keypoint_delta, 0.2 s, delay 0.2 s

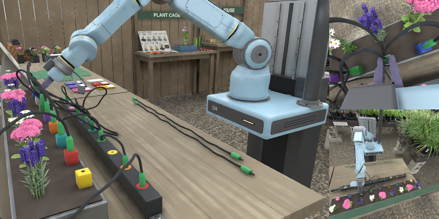R -391 216 886, -69 68 -26, -34 2 94, 10. Base. Camera 352, 0 30 95, 100 0 0

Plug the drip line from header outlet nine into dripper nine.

R500499500505499488495499513 B500500500
